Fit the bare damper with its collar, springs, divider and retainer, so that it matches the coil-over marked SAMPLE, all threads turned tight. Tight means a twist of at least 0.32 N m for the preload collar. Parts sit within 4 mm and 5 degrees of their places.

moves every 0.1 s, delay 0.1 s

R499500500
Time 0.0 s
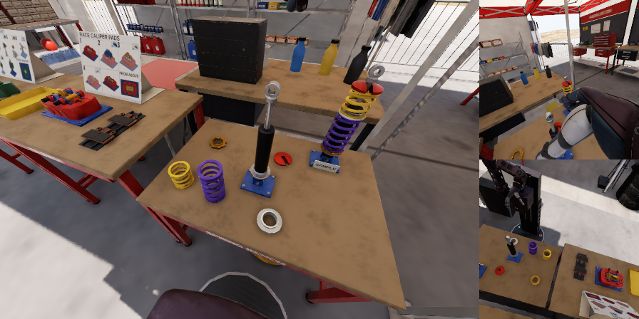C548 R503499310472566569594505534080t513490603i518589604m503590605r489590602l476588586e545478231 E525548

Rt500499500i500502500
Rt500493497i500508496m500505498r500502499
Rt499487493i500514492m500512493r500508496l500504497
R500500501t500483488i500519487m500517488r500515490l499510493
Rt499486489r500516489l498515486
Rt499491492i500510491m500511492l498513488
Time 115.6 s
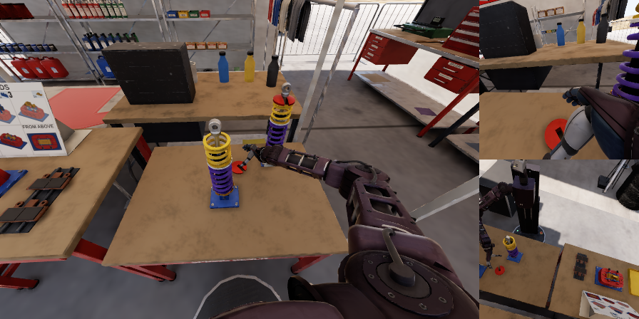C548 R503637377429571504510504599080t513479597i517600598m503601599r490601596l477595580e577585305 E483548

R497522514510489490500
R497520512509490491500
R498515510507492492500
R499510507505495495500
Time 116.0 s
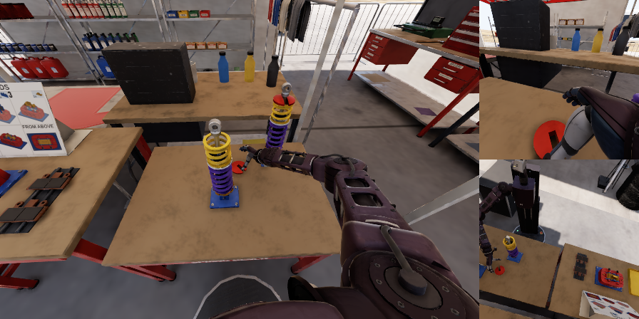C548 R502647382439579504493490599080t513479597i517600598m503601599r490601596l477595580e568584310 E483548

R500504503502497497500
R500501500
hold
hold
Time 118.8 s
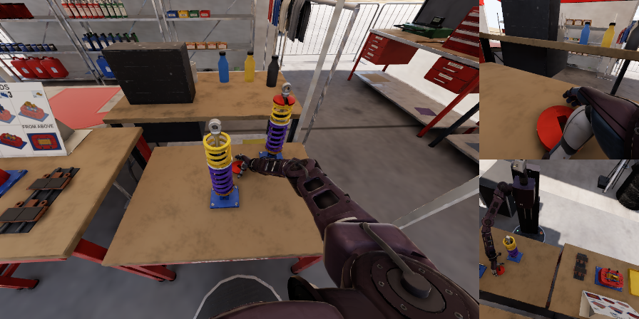C548 R497665384442581504489488599080t514479598i519604595m503600601r490597598l477591584e546590313 E483548

Rt496517505i501503498m500501501r498488503l497489506
Rt496524505m500503501r501498502l497489505
Rm500503500r502491502l499489504
Rt497518503i500501500m500504500r501488502l500492503
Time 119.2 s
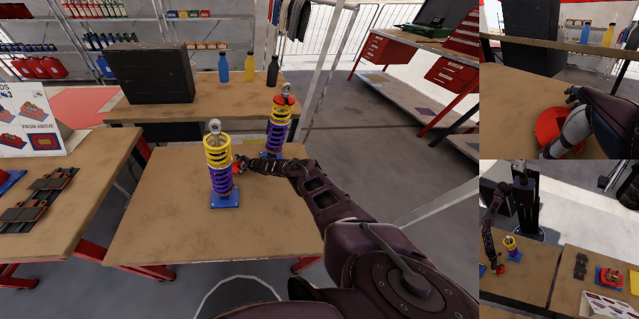C548 R497665384442581504489487599080t512496604i520608592m503601603r488589601l473579591e546590313 E483548

Rt495514502r500486502l501489503
R499500499t492515501i500501499r500488502l501489503
Rt490517501i500502499
Rt487519501r501490501l503492502
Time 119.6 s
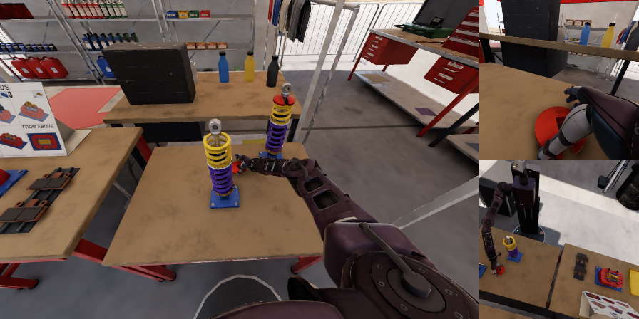C548 R497664385442581504489487599080t512495605i520610592m503604602r487587601l470575592e546590313 E483548

Rt486519500
Rt486520500
R501497498500501500500
R502488497
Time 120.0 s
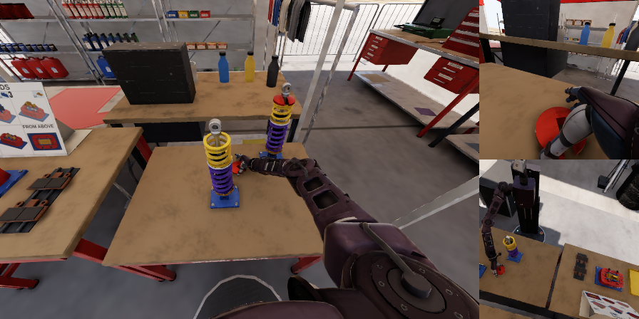C548 R497664385442581504489488599080t509494604i521612591m503604602r487587601l470576591e546590314 E483548

R500486493500502501500
R502487490500503501500
R507490488500504500500
R511489489501506500500
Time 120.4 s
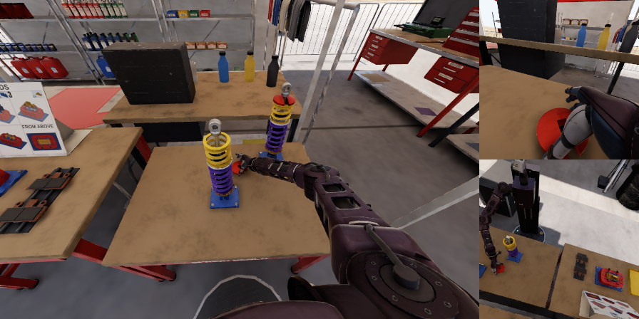C548 R498660381442581505493488599080t503493603i521612591m503604602r487587601l469577591e556592310 E483548

R511489490501507500500
R511491489501507501500
R516494480501511501500
R524496470500516500500
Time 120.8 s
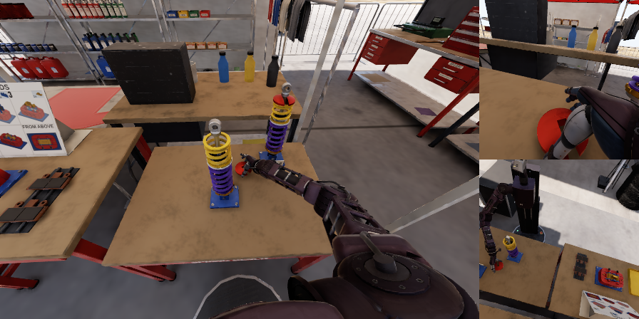C548 R503657377443581512503488599080t503493603i521612591m503604602r487587601l469577591e565602300 E483548

R531496466500519500500
R532497465501520500500
R531499466501519501500
R531499466500519501500
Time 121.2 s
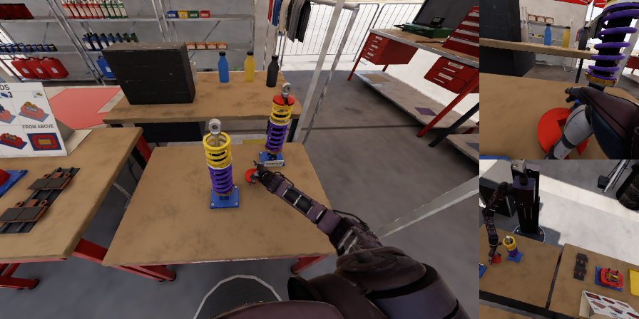C548 R516656364448581527529487595080t502494603i521611591m503604603r487588601l469575592e574613281 E483548

R531500467500520500500
R531501468500520500500e506509461
R532502469500519500500e506506463
R531504471500518501500e503505465
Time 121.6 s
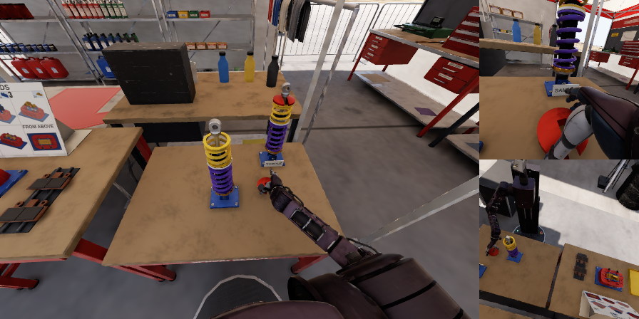C548 R531656351458581541555487583080t502494603i521611591m503604603r487587601l469576591e578618263 E483548

R523512478500514501500e497506472
R513521486500509500500e492506482
R504522493499504500500
R499516498
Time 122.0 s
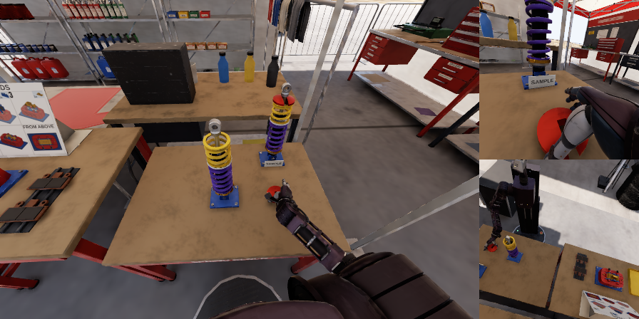C548 R540661344465581548568487572080t502494603i521611591m503604603r487587601l468576591e578620251 E483548

R498508499
hold
hold
hold
R498502500t503510503r500494501l503495502
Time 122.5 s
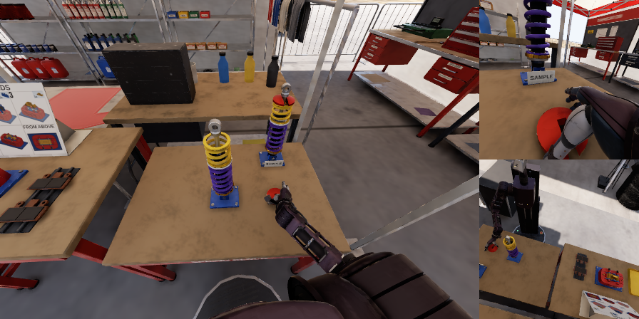C548 R540664344465581547569488572080t503494603i521611591m503604603r487588601l468576591e576621251 E483548

Rt500501500r500499500l500499500
Rt499498499i500502499m500502499r500502500l500502499
R498501500t496496497i500504496m500504497r500504500l500504499
R499494500500499500500t499493495i499503496m500507493r501512495l499510495
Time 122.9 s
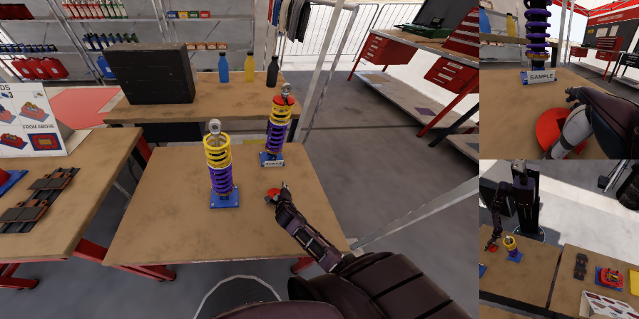C548 R540664344465581547569488572080t505491602i521612591m503605602r487589601l468576591e576621251 E483548

R499487500500496500500t503488494i498498501m500500496r501513494l505523485
R501485500500491500500t506490496i498492505m500496499r502509495l505516490
R502487500500486500500t506494498i499491505m500493501r501503498l504510493
R503490501500483500500t509498500i499494503m500495501r501500500l504503498
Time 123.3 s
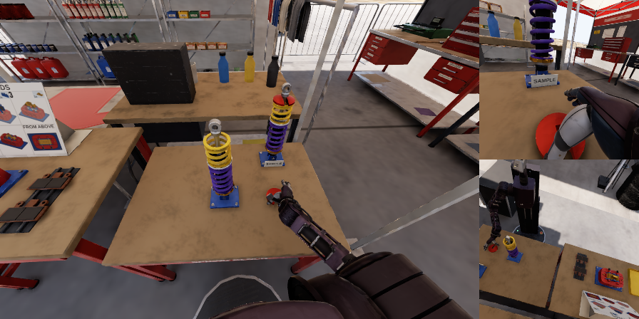C548 R541660344461581544562488577080t508480597i518606596m503605598r489601595l472596580e581618251 E483548

R503492501501482500500t504499500i500499500l504502498
R503493501501482500500
R502494501500481500500
R502495501500481500500i500503498l500501499
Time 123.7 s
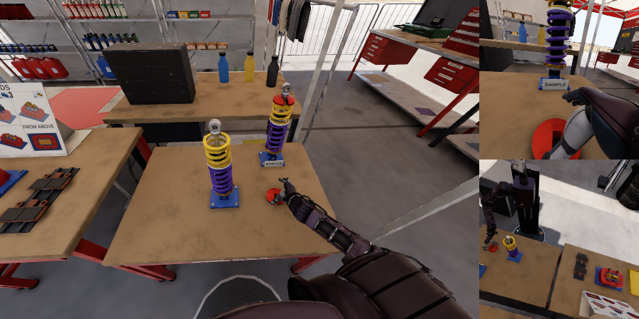C548 R541657344451581533540487591080t513479598i518600599m503601599r489601595l477596580e592608255 E483548

R503495501500482500500m500499501
R502495501500482500500
R502495501500481500500m500499500
R502496501500481500500
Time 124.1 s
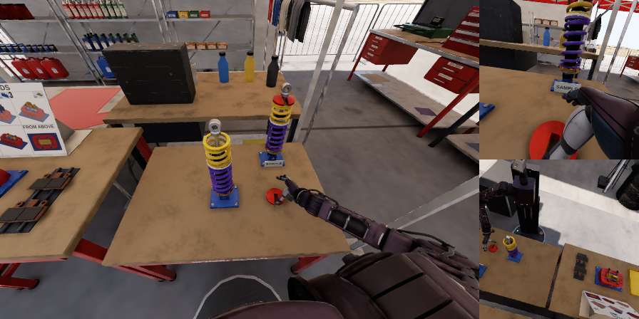C548 R542655344444581519514487598080t513479598i518599599m503600599r489601595l477596580e600597263 E483548

R502496501500482499500
R502496501500482499500
R502495501500481500500
R503495501500481500500
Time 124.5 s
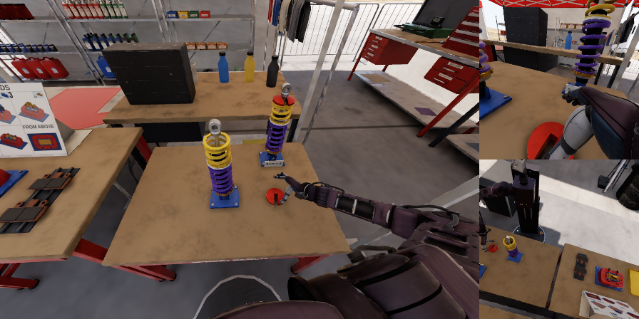C548 R543653344442581504488486598080t513479598i518599599m503600599r489601595l477596580e603585274 E483548

R504496501499482500500
R503496500499482499500
R501496500500482499500
R501496500500481500500
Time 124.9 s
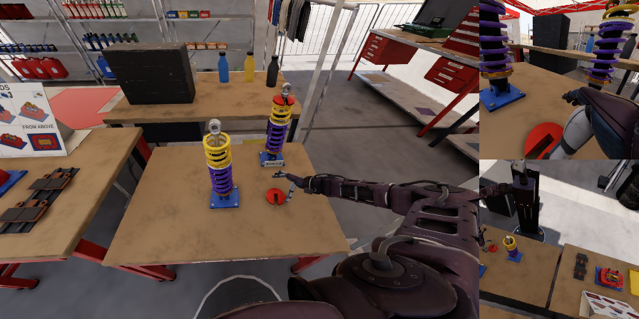C548 R545651344443581488463487592080t513479598i518599599m503600599r489601595l477596580e601576284 E483548

R501496500500481500500
R501496500500482499500
R500497500499484499500
R501497501499487500500
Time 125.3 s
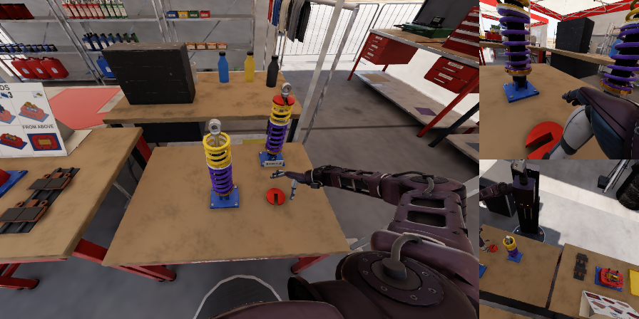C548 R546650344448581474440487579080t513479598i518599599m503600599r489601595l477596580e598575289 E483548

R500497500500491500500
hold
R499499499
R499500500500500500500
